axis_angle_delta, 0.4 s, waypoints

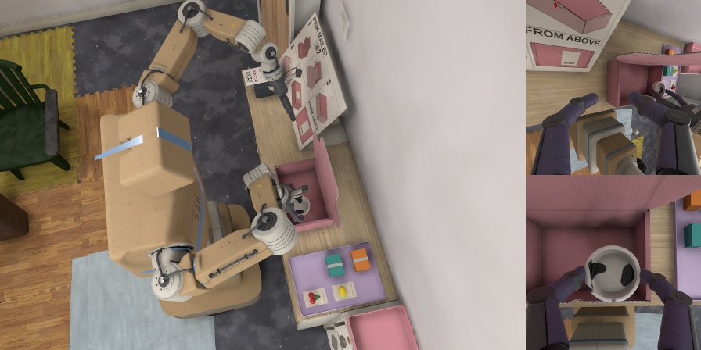R 443 -57 111, 42 -2 -91, -4 -100 1, 64, tips 0 -42 146, 0 39 147. L 479 233 228, 23 -51 -83, 8 -84 54, 39, tips 0 28 146, 0 -28 147. Base. Camera 298 -492 1506, 3 38 -92, 98 -20 -5

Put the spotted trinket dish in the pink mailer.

right position: 0.3 1.5 -0.1; rotation: 0.44 -0.31 0.84 1.0; gripper: 5.0; thumb: 0.0 1.2 -0.1; index: 0.0 -1.9 -0.3
left position: -0.1 -0.1 0.0; rotation: 0.26 0.88 -0.40 0.3; gripper: 3.9; index: 0.0 0.0 -0.1
base: 0.0 -0.1 0.0
